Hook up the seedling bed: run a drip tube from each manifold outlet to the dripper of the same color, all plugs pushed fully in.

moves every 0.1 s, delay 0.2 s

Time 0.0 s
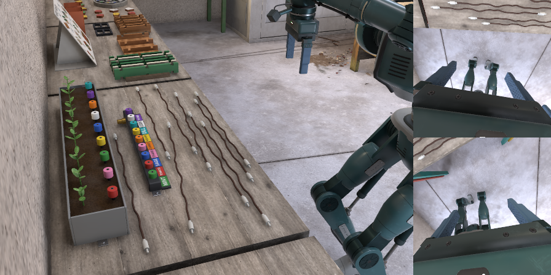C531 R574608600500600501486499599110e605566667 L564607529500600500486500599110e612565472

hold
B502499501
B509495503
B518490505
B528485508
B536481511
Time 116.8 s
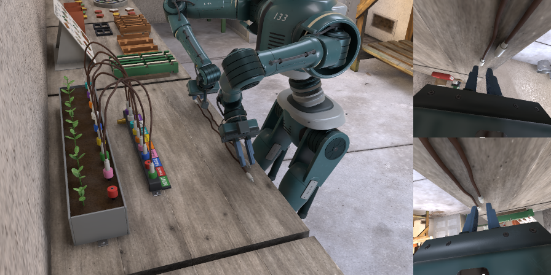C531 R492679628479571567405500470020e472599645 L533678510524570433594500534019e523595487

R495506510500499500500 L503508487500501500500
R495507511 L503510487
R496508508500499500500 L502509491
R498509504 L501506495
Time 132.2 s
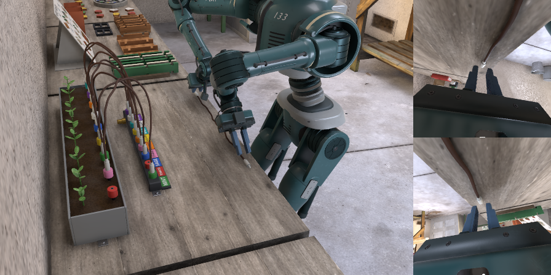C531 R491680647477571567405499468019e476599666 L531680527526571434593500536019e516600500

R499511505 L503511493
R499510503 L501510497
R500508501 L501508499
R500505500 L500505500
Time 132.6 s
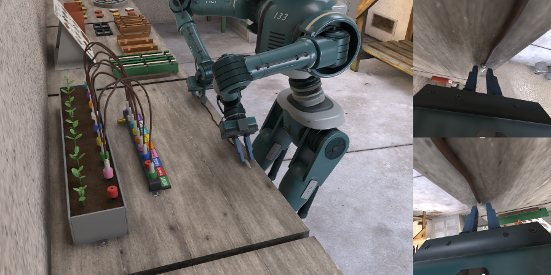C531 R491685650478571567405499469019e477601667 L533684523524571434594500533019e517602498

hold
hold
R500505500499501499481 L500504500501500500481
hold
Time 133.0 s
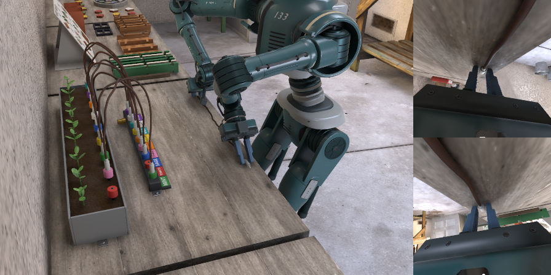C531 R491686651478570568405499469019e477602667 L533685522524571433594500533019e517603498

hold
hold
hold
hold
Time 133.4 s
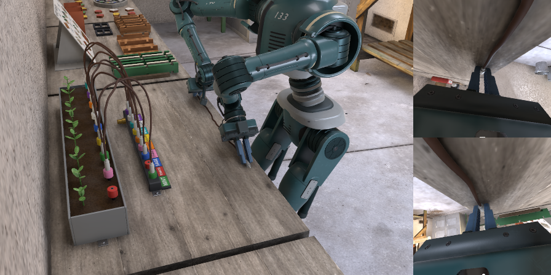C531 R491686650479570568405500470011e477602666 L533685522524571433594500533011e517603498

R498497500496500499500 L499496499503499502500e502491494
R497488500492502499500 L498487499507498503500
R495480499488504499500e516481538 L496480499511497505500
R495479498485505498500e525486548 L494479498513495508500
R492481497483505499500e531493550 L490481497514495510500
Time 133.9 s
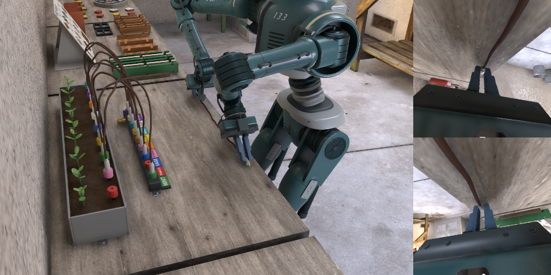C531 R490683650481576562404499472011e479599671 L532682522523576439594500535011e518600495

R489484496482505500500e533497544 L488483498514495510500
R487487494483505501500 L486486497514495510500
R485489493483505502500 L484489496514495511500
R483491492483505502500 L482492496513495512500
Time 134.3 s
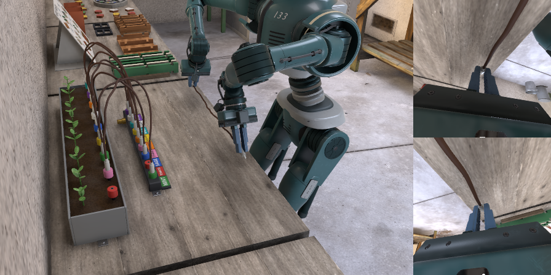C531 R487675649486588545402495479011e491595691 L529674521515588455591505542011e528589481

R482494491482506502500 L480494497513494512500
R482497490482506503500 L479497496513494512500
R481499487483505503500 L478498495512495512500
R480499481483506503500 L476496493512495512500
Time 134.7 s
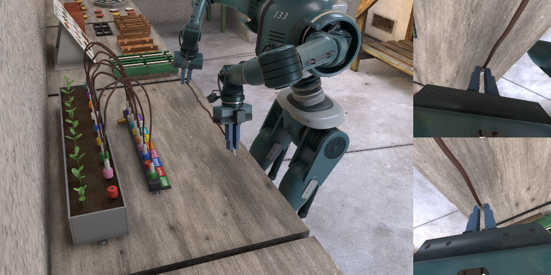C531 R478671645486597518401487491011e503594702 L520670520500597478585512552011e542586469

R480499475483506503500 L473494490512494512500
R481499469483506504500 L472491487512494513500
R483499464483506504500 L472489485512495513500
R484498459482506503500 L471486481512494512500
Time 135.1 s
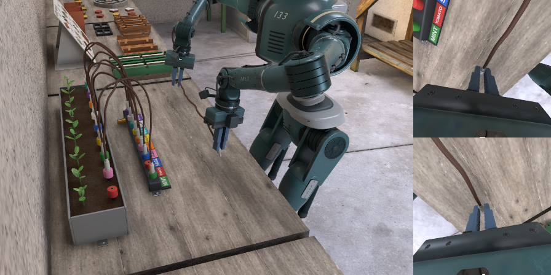C531 R470670636482598495402482504011e506594705 L509668516483598495577517561011e556588461

R485497457483507503500 L472483478512494511500
R488497452483508503500 L474479476512494512500
R491496448483508502500 L476476474512493511500
R496495445484507502500e474501475 L479474473512493510500
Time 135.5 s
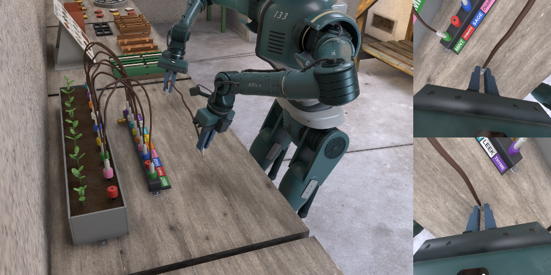C531 R463669618475593473404480519011e501595701 L497661507465593510568518571011e570590456

R500495444486508501500e473503471 L481473474511493509500
R503494445487508501500e474507467 L482475474510493508500
R503494445488508500500e475511464 L481477474509493506500
R503494445490508500500 L479481473508493505500e503497500
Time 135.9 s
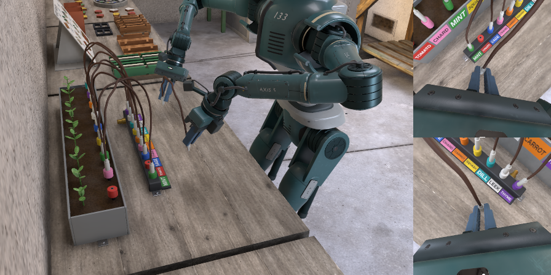C531 R462667594470584456407485534011e490597690 L488650496450584521558514580011e582591455

R504494446491507500500 L476485473508493505500e495495501
R504494446491507500500 L473489473507493504500
R504494447492508499500 L472493474506494503500
R504494446493508499500 L470497474505494503500
